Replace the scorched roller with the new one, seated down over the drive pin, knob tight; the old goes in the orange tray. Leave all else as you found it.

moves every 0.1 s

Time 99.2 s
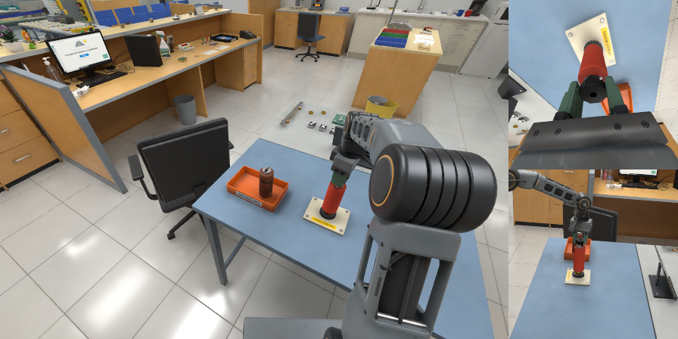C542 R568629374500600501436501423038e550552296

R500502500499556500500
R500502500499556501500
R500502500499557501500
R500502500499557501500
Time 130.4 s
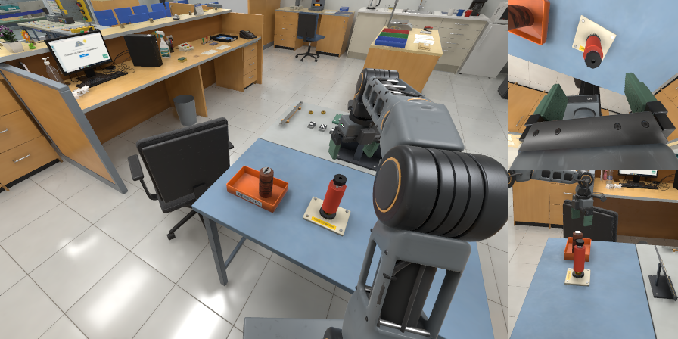C542 R568603374500600500600500509094e549550292

hold
hold
hold
hold
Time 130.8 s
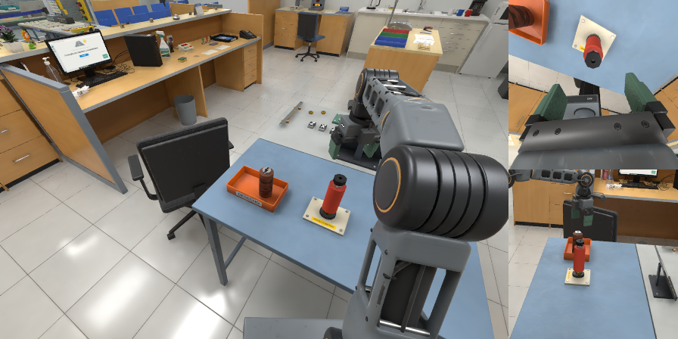C542 R568603374500600500600500509094e549550292

done
